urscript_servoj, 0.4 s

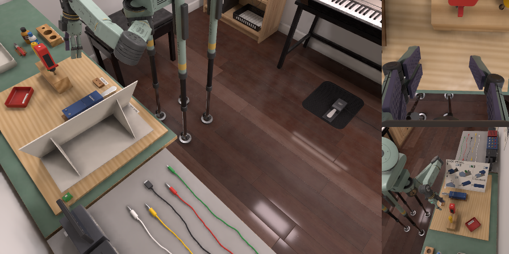R joints -53 107 56 139 75 99 89, 551 -100 169, 38 0 -93, 1 -100 0, 66. Torso joints 564. Base. Camera 833 966 941, -40 -41 -82, -72 70 -1
servoj([-0.9316, 1.8697, 0.9724, 2.4204, 1.3105, 1.7200, 1.5562])
rq_move(115)
set_torso([0.564])
set_base([0.000, 0.000, 0.0000])

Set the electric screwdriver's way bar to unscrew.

servoj([-0.9684, 1.8037, 1.0911, 2.4276, 1.4787, 1.6672, 1.6342])
